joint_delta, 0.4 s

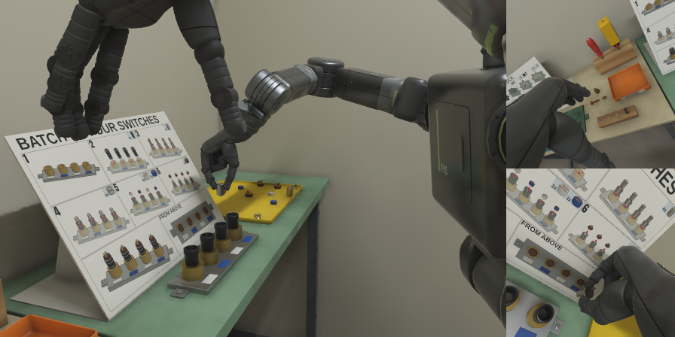R joints 113 43 -102 116 63 -81 88, 512 -163 116, 0 0 -100, 98 -22 0, 5, tips 15 33 124, 16 60 125, 7 45 63, -10 42 56, -22 42 51. L joints 108 71 -56 107 85 -101 33, 439 370 311, 0 0 -100, -100 0 0, 96, tips 15 12 123, 21 -106 124, 4 -106 125, -13 -107 122, -28 -104 102. Torso joints 216. Base. Camera 325 672 343, 13 -97 -22, -99 -13 -2

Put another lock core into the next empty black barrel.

R485324523438515447600495t501513496i502488496m500500500r500500500l501499501 L502500501500501498500500 T499 B500500500
